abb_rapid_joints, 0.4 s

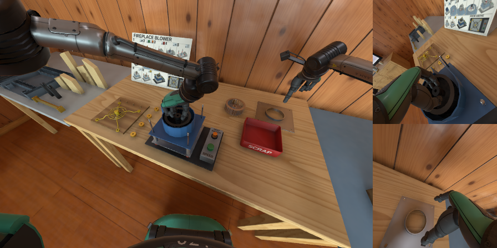R joints 97 55 -92 73 -123 69 -116, 650 -431 136, -1 -1 -100, 77 -63 0, 96, tips 15 -12 123, 23 102 125, 6 107 125, -10 40 66, -21 39 60. L joints 121 15 -116 101 86 -97 144, 481 65 142, 1 -1 -100, -44 -90 0, 26, tips 14 -26 124, 24 -66 126, 6 -67 126, -10 -42 56, -22 -42 51. Torso joints 233. Base. Head 4 41. Camera 143 5 481, 65 5 -75, 7 -100 -1
T_ROB_R: MoveAbsJ [97.3,55.4,-92.2,73.0,-122.5,69.0,-116.2], vmax, fine, tool0;
T_ROB_R: g_MoveTo 96.0;
T_ROB_R: Set_thumb [15.3,-12.1,123.1];
T_ROB_R: Set_index [23.1,102.3,125.4];
T_ROB_R: Set_middle [6.1,106.5,125.5];
T_ROB_R: Set_ring [-9.9,40.1,66.2];
T_ROB_R: Set_little [-21.1,38.9,59.7];
T_ROB_L: MoveAbsJ [120.6,15.5,-115.5,101.0,86.2,-97.4,143.7], vmax, fine, tool0;
T_ROB_L: g_MoveTo 25.9;
T_ROB_L: Set_thumb [14.4,-25.6,124.4];
T_ROB_L: Set_index [24.1,-66.0,125.6];
T_ROB_L: Set_middle [6.0,-66.9,125.5];
T_ROB_L: Set_ring [-9.9,-42.3,56.4];
T_ROB_L: Set_little [-22.0,-41.9,51.4];
Set_torso [233.3];
Set_base [0.0,0.0,0.0];
Set_head [4.0,41.1];

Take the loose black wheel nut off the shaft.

T_ROB_R: MoveAbsJ [97.4,55.5,-92.2,73.1,-122.5,69.1,-116.2], vmax, fine, tool0;
T_ROB_R: g_MoveTo 95.5;
T_ROB_R: Set_index [24.3,105.3,124.3];
T_ROB_R: Set_middle [6.0,106.5,125.5];
T_ROB_R: Set_ring [-9.9,40.5,66.4];
T_ROB_R: Set_little [-20.8,38.8,59.7];
T_ROB_L: MoveAbsJ [126.8,32.5,-120.6,120.9,64.5,-69.9,103.5], vmax, fine, tool0;
T_ROB_L: g_MoveTo 33.2;
T_ROB_L: Set_thumb [15.4,-22.6,124.4];
T_ROB_L: Set_index [24.1,-70.6,125.6];
T_ROB_L: Set_middle [6.0,-70.9,125.5];
T_ROB_L: Set_ring [-9.9,-40.6,64.0];
T_ROB_L: Set_little [-20.9,-38.8,58.2];
Set_torso [232.4];
Set_base [0.1,0.0,0.0];
